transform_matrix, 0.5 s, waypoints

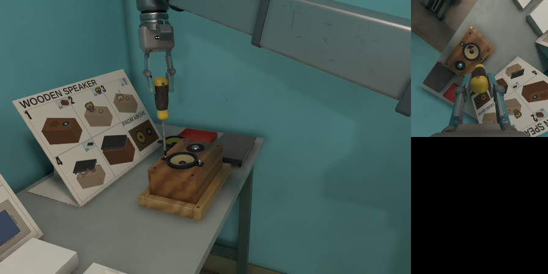R 798 -329 293, -5 5 -100, 71 70 0, 32. Base. Camera 438 286 466, 34 -85 -40, -93 -37 -1
matrix: -0.697 0.715 -0.054 0.798 0.713 0.700 0.055 -0.329 0.077 0.000 -0.997 0.293; gripper: 0.032
base: 0.000 0.000 0.000

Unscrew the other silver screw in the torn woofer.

matrix: 0.468 0.883 0.040 0.797 0.880 -0.470 0.070 -0.329 0.080 0.003 -0.997 0.294; gripper: 0.023
